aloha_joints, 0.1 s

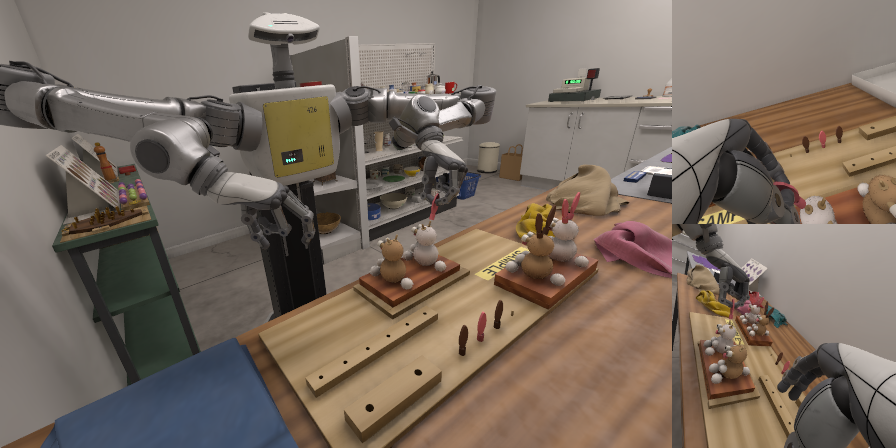R joints 82 96 -88 132 103 -25 5, 535 -267 205, 0 26 -97, 70 69 18, 67, tips 12 9 134, 26 92 135, 7 92 135, -11 44 71. L joints 68 61 -73 137 36 -74 112, 574 85 182, 8 -36 -93, -99 -10 -4, 0, tips 18 -43 122, 19 -59 124, 7 -48 70, -11 -45 62. Torso joints 676. Base. Camera 1024 -452 441, -79 47 -39, 55 83 -9
[1.194, 1.059, -1.282, 2.399, 0.634, -1.287, 1.956, 0.00, 0.018, -0.043, 0.122, 0.019, -0.059, 0.124, 0.007, -0.048, 0.070, -0.011, -0.045, 0.062, 1.436, 1.680, -1.529, 2.307, 1.804, -0.438, 0.079, 0.64, 0.012, 0.009, 0.134, 0.026, 0.092, 0.135, 0.007, 0.092, 0.135, -0.011, 0.044, 0.071, 0.676, 0.000, 0.000, 0.000]

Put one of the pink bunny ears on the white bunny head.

[1.193, 1.060, -1.282, 2.397, 0.635, -1.279, 1.948, 0.00, 0.018, -0.047, 0.121, 0.020, -0.055, 0.121, 0.007, -0.048, 0.069, -0.011, -0.044, 0.062, 1.437, 1.680, -1.529, 2.307, 1.804, -0.438, 0.080, 0.65, 0.012, 0.009, 0.134, 0.026, 0.093, 0.135, 0.008, 0.092, 0.135, -0.011, 0.043, 0.070, 0.676, 0.000, 0.000, 0.000]
